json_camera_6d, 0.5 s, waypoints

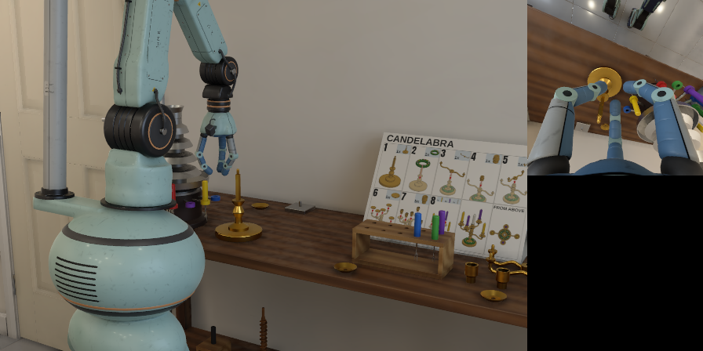R -117 -17 1863, -2 97 22, -77 -16 62, 28, tips 0 -22 147, 19 11 146, -19 11 146. Base. Camera 626, 0 -97 -24
{"arm": {"position": [-0.117, -0.017, 1.863], "rotation": [-0.640, 0.158, -0.752, -0.768, -0.159, 0.620], "gripper": 0.028, "thumb": [0.000, -0.022, 0.147], "index": [0.019, 0.011, 0.146], "middle": [-0.019, 0.011, 0.146]}, "base": [0.000, 0.000, 0.000]}

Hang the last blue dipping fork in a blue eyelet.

{"arm": {"position": [0.062, 0.004, 1.785], "rotation": [-0.826, 0.117, -0.551, -0.564, -0.189, 0.804], "gripper": 0.028, "thumb": [0.000, -0.022, 0.147], "index": [0.019, 0.011, 0.146], "middle": [-0.019, 0.011, 0.146]}, "base": [0.000, 0.000, 0.000]}
